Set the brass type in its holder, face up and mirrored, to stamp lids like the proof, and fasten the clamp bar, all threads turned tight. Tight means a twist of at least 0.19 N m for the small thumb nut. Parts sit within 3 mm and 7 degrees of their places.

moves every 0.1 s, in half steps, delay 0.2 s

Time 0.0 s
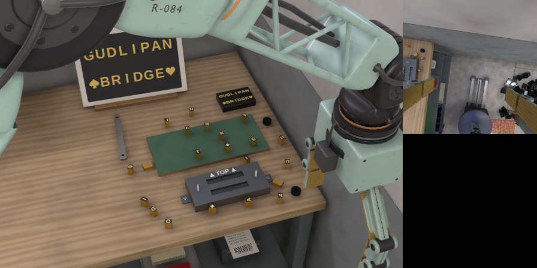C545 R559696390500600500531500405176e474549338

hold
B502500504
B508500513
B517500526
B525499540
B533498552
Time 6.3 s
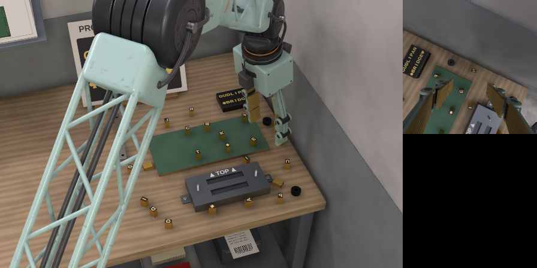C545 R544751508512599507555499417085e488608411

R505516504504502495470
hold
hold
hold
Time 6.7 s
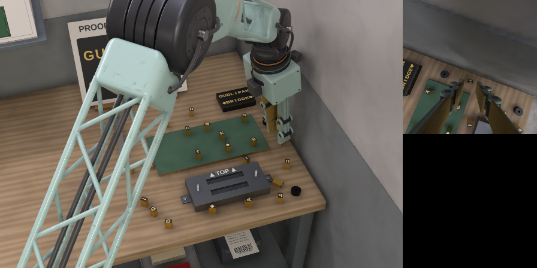C545 R550757510516598509550500413028e490612414

hold
hold
R500512500
R500524500
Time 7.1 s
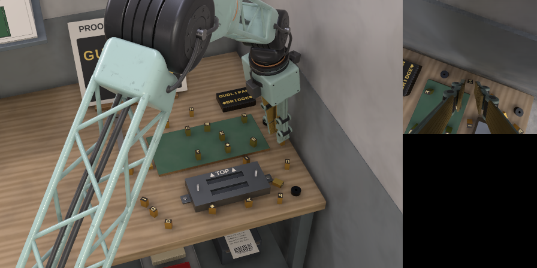C545 R550757510517598510550500413027e490611413

R500530500
R499524498500500500473
R500514500
hold
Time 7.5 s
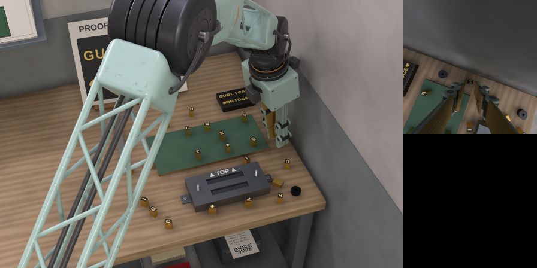C545 R550762510517598509550500413027e491613415

hold
hold
hold
R500498500
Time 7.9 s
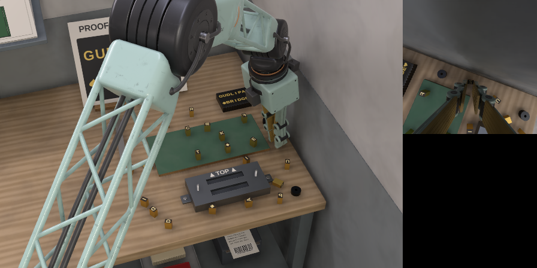C545 R550763510517598509550500414015e491614415

R500486500
R499468498500496500500
R490446492496480501500
R481434484491462501500
R473452475488444503500
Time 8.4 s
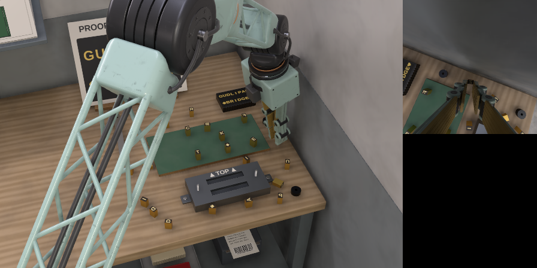C545 R550758510517598510553500415015e490612414

R468478471486432505500
R465498471486428505500
R464498469486428505500
R464500469487428506500
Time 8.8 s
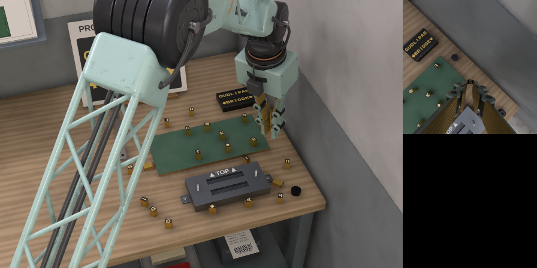C545 R544750505512599508584495446015e488605409

R464500469488426508500
R465502471490426507500
R467500469493426507500
R466502468494428509500
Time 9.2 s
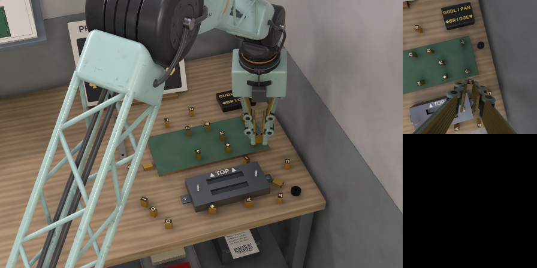C545 R536750498505600505600495499015e486602406

R466500468494428509500
R465500471496426508500
R465500471497426509500
R464500469498426511500
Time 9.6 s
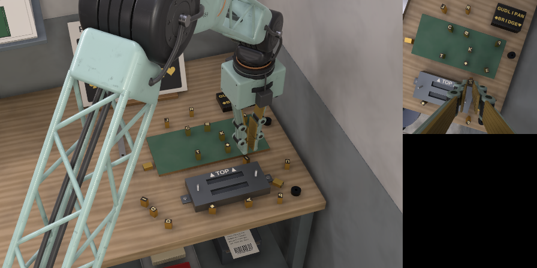C545 R529750491498600502586500552015e485599404

R464500469499424513500
R464498469501424512500
R464500469503424512500
R463502467503424512500
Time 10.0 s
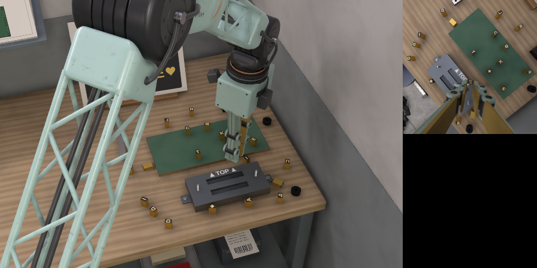C545 R522750486492600499550505586015e484597401

R466502468505424514500
R468506471505432514500
R476508480504452509500
R487510487502472506500
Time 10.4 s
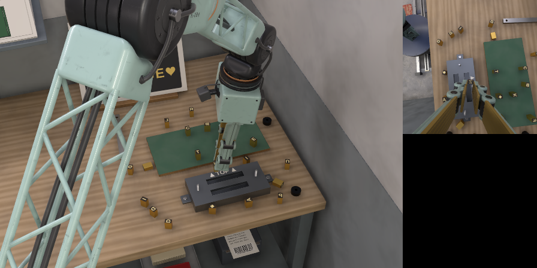C545 R513750478485599496488502599015e482595399

R495504496501488504500
hold
hold
hold
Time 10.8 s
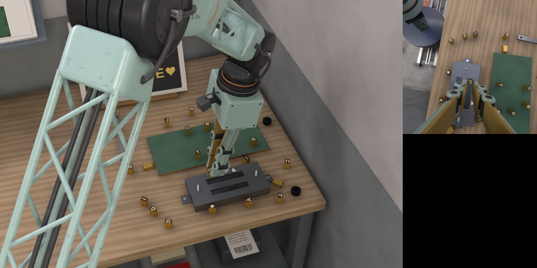C545 R510752476482598494470500595015e483595399

R502504499
R502510499
R502518499
R500522500
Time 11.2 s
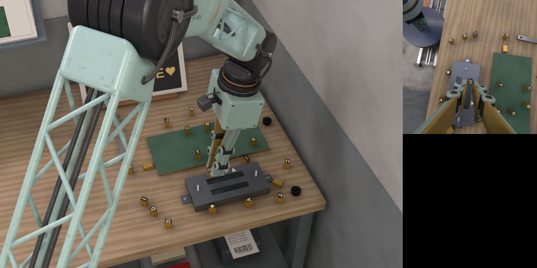C545 R510752476481598494470500595015e483595399

R500522500
R498518501
R497512499
R496506498
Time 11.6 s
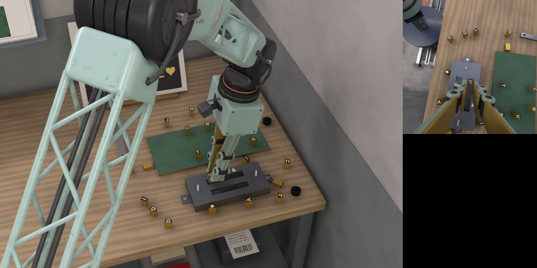C545 R510757476481598494470500595015e484597401

R497506499
R498506501
R500506500
hold
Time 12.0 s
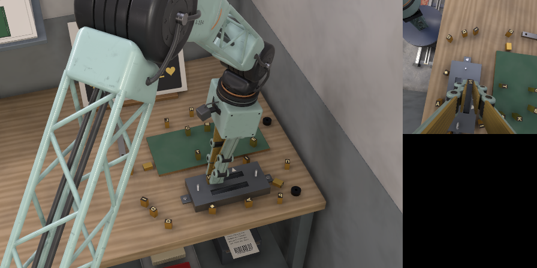C545 R510759476481598495470500595015e484598402

R500500500
hold
R500500500499500498510
R500500500499500498506
hold
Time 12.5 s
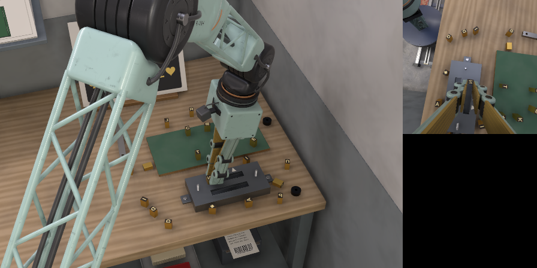C545 R510759476482598494470500596015e484598402

hold
hold
hold
R500498500
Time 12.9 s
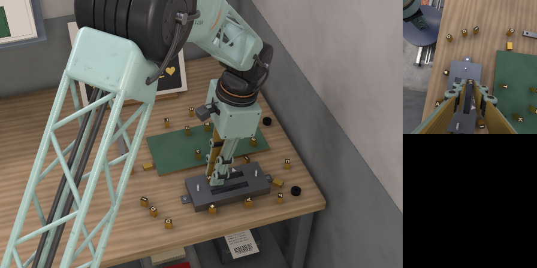C545 R510759476482598494470501595021e484598402

R504488499500506500500
R511478495499516498505
R521482485495540493500
R529494475492566488500
R535502469491578487500
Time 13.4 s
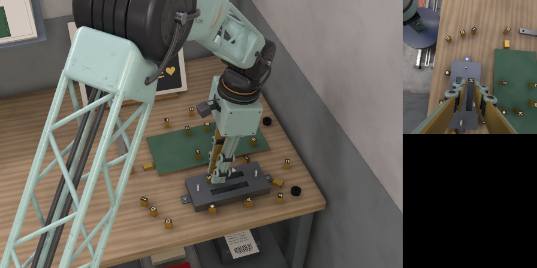C545 R511756475483598495479501598021e484597401

R536500471493578486500
R534500472494576487500
R534500472495576489500
R535502469497578488500
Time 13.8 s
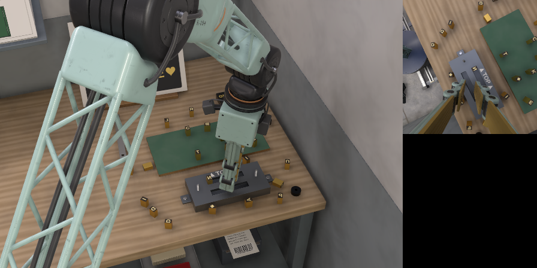C545 R519756469489599497536506593026e485593396

R534502472497578488500
R531502471498576489500
R526506477499562491500
R518508483500544493500
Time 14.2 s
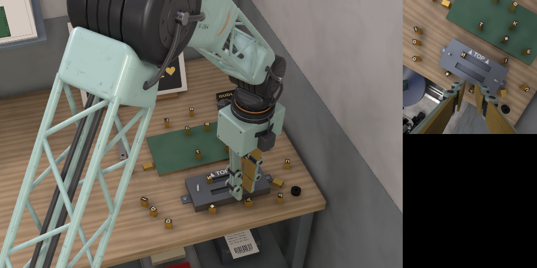C545 R526756462496600499582504557026e485590391

R510508493499524496500
R505502497
R502500499499500498500
R500500500
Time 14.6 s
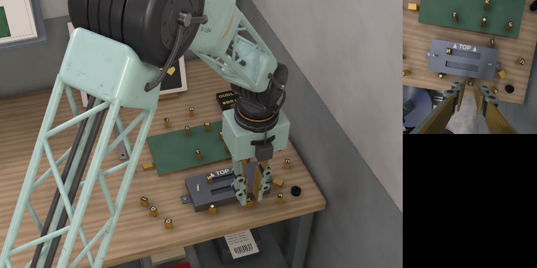C545 R529758459499600500595501532026e486589389

hold
hold
R500510500
R499522498
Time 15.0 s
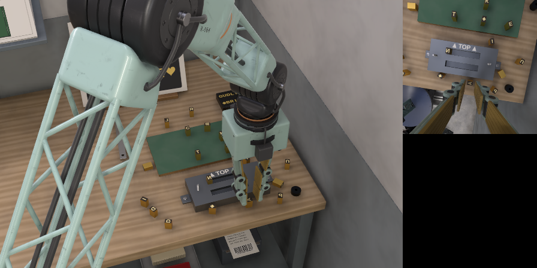C545 R530758459500600500595500532026e486589389

R499528498
R500524500
R500514500
hold
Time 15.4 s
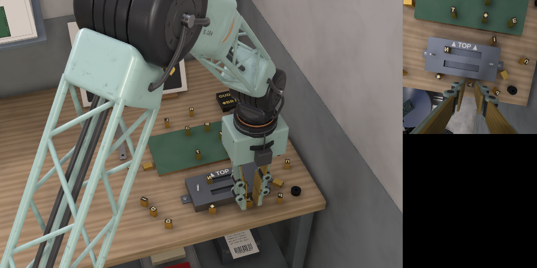C545 R529762459500600500595500532026e487591391

hold
R500498500500500500474
hold
hold
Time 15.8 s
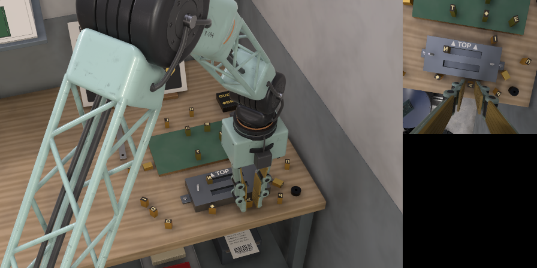C545 R529763459500600500595500532026e488591392

hold
hold
hold
R501498502
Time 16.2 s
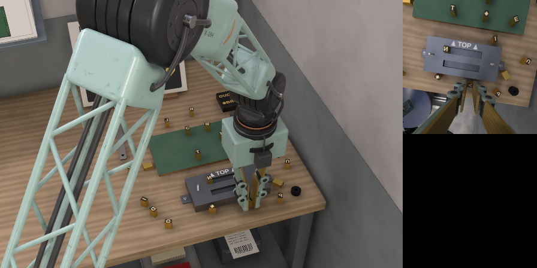C545 R529763459500600500595500532015e487591392

R501484502
R496466501500502500500
R479444505500506500500
R459434511500512500500
R429454520500522500500
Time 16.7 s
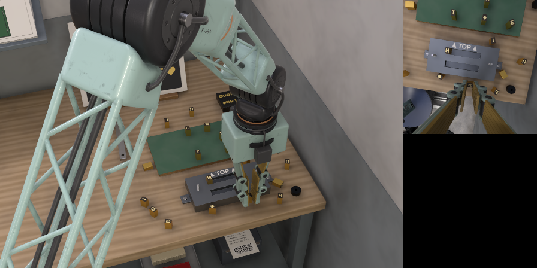C545 R529758459500600500595500531015e486590390

R403482525498528501500
R392502530498530501500
R392500530499530503500
R392502530501532504500
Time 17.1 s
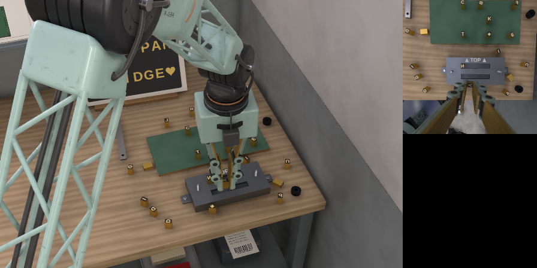C545 R512750464501600500599499514015e476584387

R396502528501532504500
R406506526501528504500
R423512522501522504500
R448522516501514504500
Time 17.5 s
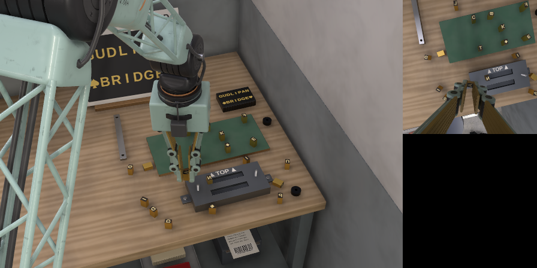C545 R492750469502600500600498493015e463583391

R470530509501508504500
R488536503502504503500
R497538499501502502500
R502534499
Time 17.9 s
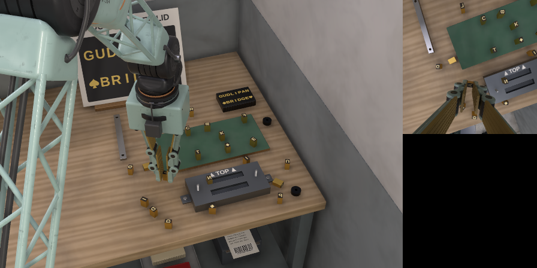C545 R480755473500600499598499481015e458584395

R500530500
R500520500
R500512500
hold
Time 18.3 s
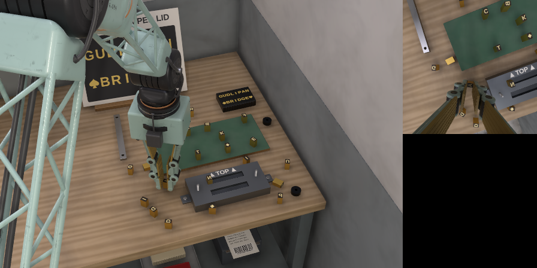C545 R479762473500600499598500480015e459588400

hold
R500502500500500500510
R500502500500500500509
hold
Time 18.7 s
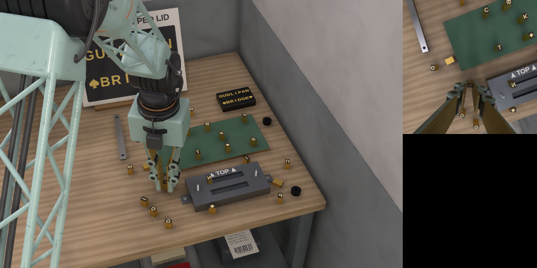C545 R479763473500600500598500480015e459588400

hold
R500498500
R500484500
R499470503
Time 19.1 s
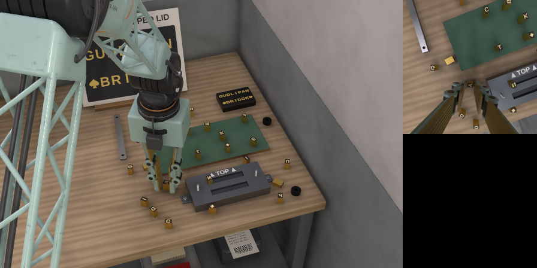C545 R479763473500600500598500480025e459588400

R503456515
R505460525500500500503
R505488521
R502516513
